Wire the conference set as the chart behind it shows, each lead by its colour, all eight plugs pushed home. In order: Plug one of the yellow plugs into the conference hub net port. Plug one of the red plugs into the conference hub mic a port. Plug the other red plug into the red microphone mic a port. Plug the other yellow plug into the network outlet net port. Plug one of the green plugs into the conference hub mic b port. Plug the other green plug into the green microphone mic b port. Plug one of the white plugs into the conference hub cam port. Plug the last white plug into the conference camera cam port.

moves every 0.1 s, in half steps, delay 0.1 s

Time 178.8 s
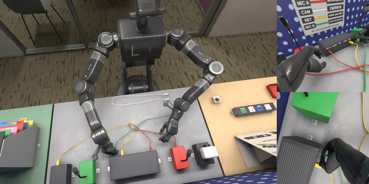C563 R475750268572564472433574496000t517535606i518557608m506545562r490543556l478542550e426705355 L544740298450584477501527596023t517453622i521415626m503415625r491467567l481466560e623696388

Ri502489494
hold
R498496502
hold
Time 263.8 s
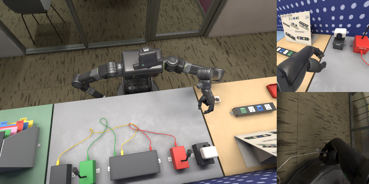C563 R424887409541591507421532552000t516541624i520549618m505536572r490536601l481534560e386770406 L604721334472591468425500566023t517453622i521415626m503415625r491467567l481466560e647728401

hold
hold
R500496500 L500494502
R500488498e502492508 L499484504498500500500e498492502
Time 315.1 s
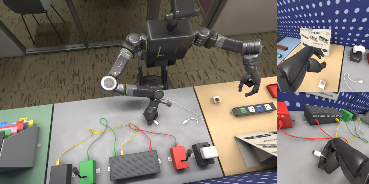C563 R535758322526594477435499424008t518531606i518563608m506544574r490540566l478539560e463692356 L644679345472590467425500566023t517453622i521415626m503415625r491467567l481466560e687683419

R498506500
hold
hold
R498498502
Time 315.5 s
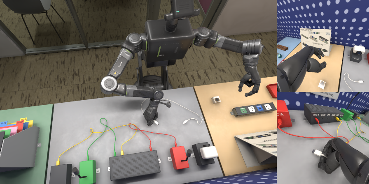C563 R535759322526594477435499424008t518531606i518563608m506543574r490540566l478539560e464693356 L644679345472590467425500566023t517453622i521415626m503415625r491467567l481466560e687683419

Rt500499500
hold
R501498504
hold
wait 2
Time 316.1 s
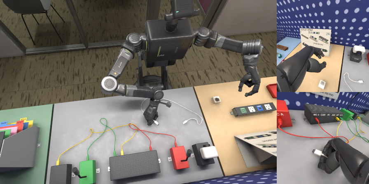C563 R535759322526594477435499424008t518530606i518563608m506543574r490540566l478539560e464693356 L644679345472590467425500566023t517453622i521415626m503415625r491467567l481466560e687683419

Rt500503500i500497500
Rt500505500i500495500
hold
Rt500503500i501495500
Rt500502500i501495500
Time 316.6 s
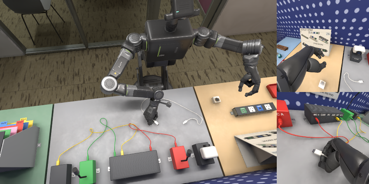C563 R535759322526594477435499424002t518534606i518559608m506543574r490540566l478539560e464693356 L644679345472590467425500566023t517453622i521415626m503415625r491467567l481466560e687683419

Ri501495500
Rt500502500i500495500
Rt500498500i500499500
Rt501504498i501495497m500500499r500500499l500500499
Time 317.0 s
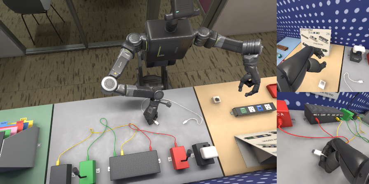C563 R535759322526594477435499424000t518536607i519554609m506543574r490540566l478539560e464693356 L644679345472590467425500566023t517453622i521415626m503415625r491467567l481466560e687683419

Rt501509495i502491494m500500497r500500497l501500497
Rt501512494i502489493
Rm500500497r500500497l501501497
Rm500500497r500500497l501500497
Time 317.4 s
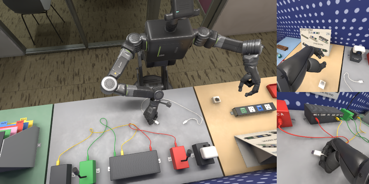C563 R535759322526594477435499424000t518537605i520552607m506543571r490540564l479539557e464693356 L644679345472590467425500566023t517453622i521415626m503415625r491467567l481466560e687683419

Rm500500497r500500497
Rm500500497r500500497l500500498
R500498500m500500497r500500497l500500498
hold
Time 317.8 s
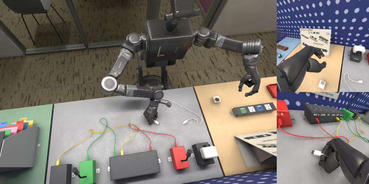C563 R535759322526594477435499424000t518537605i520552607m506543568r491540560l479540554e464693356 L644679345472590467425500566023t517453622i521415626m503415625r491467567l481466560e687683419

Rm500500497r500501498l500501498
hold
hold
R498492502m500501498r499501499l500501499
R498488502
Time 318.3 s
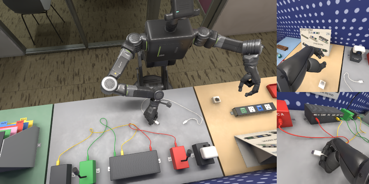C563 R535759322526594477435499424000t518537605i520552607m506543564r491541558l479541552e464693356 L644679345472590467425500566023t517453622i521415626m503415625r491467567l481466560e687683419

R498482502
R498484502m500501500r500501499
R498488500
hold
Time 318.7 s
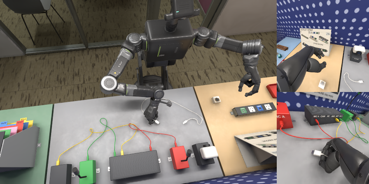C563 R536756322526594477436500424000t518537605i520552607m506545563r490542557l478541551e464692356 L644679345472590467425500566023t517453622i521415626m503415625r491467567l481466560e687683419

hold
hold
L480510494499508496500
L462526484499518494500
L443544471498530490500
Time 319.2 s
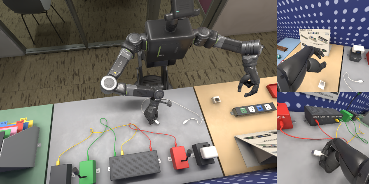C563 R535756322526594477435499424000t518537605i520552607m506545563r490542556l478541551e464691356 L643681344472591468427501568023t517453622i521415626m503415625r491467567l481466560e686684419

R498494502 L433552465496536489500
R496480501500502500500 L427556464496540489500
R494466499500504498500 L425558463496540489500
R485458489500516498500 L425558463496540489500
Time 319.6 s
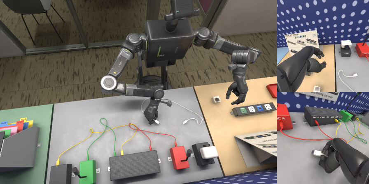C563 R535754322526594477435499424000t518537605i520552607m506545563r490542556l478541551e464691356 L630691338471592473446507584023t517453622i521415626m503415625r491467567l481466560e684688414

R475462479497526497500 L425558463495540487500
R465474469497536497500 L427558462495538487500
R462488465497540497500 L427558462496538489500
R462494465497540497500 L427558462496538489500
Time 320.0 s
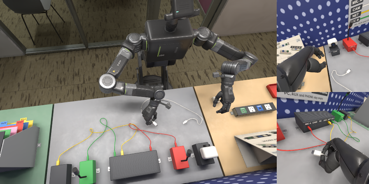C563 R530748317523593471422500437000t518537605i520552607m506545563r490542556l478541551e463688356 L616703330473594479471513595023t517453622i521415626m503415625r491467567l481466560e680694407

R464494467495540495500 L427558464496540489500
R462494465495542495500 L427558464495540487500
R462494465497542495500 L427558462496538489500
R464494465497540497500 L427558462496538489500
